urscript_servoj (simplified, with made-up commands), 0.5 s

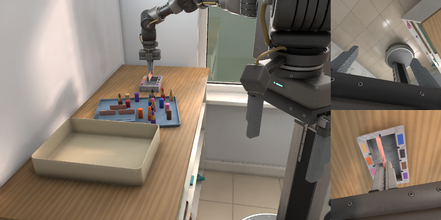R joints 87 84 -126 54 -57 22 9, 274 -806 944, 0 0 -100, -85 53 0, 2. L joints 132 35 -134 83 -78 35 129, 563 393 1259, 0 0 -100, 0 -100 0, 110. Torso joints 867. Base. Camera 868 658 1519, -37 -81 -46, -90 43 -3
right: servoj([1.5162, 1.4584, -2.1944, 0.9347, -0.9918, 0.3759, 0.1488])
right: rq_move(250)
left: servoj([2.3064, 0.6099, -2.3410, 1.4499, -1.3585, 0.6128, 2.2445])
left: rq_move(0)
set_torso([0.867])
set_base([0.000, 0.000, 0.0000])

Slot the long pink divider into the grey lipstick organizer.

right: servoj([1.4210, 1.4299, -2.2039, 0.9240, -0.8896, 0.4193, 0.2096])
right: rq_move(255)
set_base([0.000, 0.000, 0.0001])
